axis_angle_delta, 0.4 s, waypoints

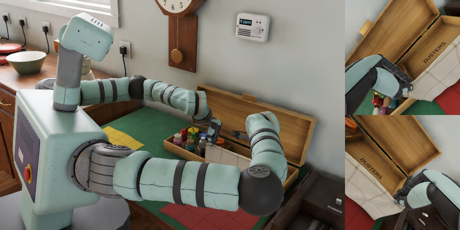R 600 -258 146, 0 0 -100, 97 25 0, 0, tips 10 35 104, 18 38 104, 4 43 106. L 550 -64 145, 0 0 -100, -97 -25 0, 0, tips 15 -29 103, 18 -41 105, 4 -35 103. Base. Camera -114 -783 733, 51 74 -45, 83 -56 0

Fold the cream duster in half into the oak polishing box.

right position: 2.0 0.5 -1.9; rotation: 0.24 -0.97 0.02 1.7; gripper: 0.1; thumb: 0.7 3.2 -1.9; index: -0.4 -2.0 -1.2; middle: 0.0 -1.2 -0.7
left position: 2.0 0.5 -1.9; rotation: 0.23 -0.97 -0.01 2.3; thumb: 0.2 -2.9 -1.5; index: -0.4 2.3 -1.4; middle: 0.1 0.7 -0.5
